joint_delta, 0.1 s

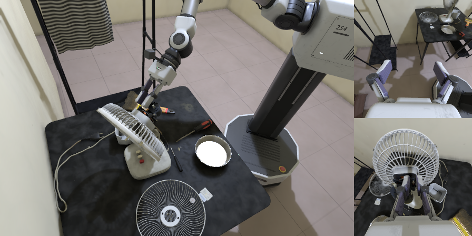R joints 150 63 95 34 20 102, 628 -646 1028, 79 -27 -55, -40 -91 -13, 16. L joints 151 45 120 60 -23 40, 545 273 1060, 51 -69 -51, -81 -59 -2, 96. Torso joints 663. Camera 1068 -445 1533, -63 -12 -77, -30 95 10

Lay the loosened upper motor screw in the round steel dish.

R493494497490496517500 L500500500499500501500
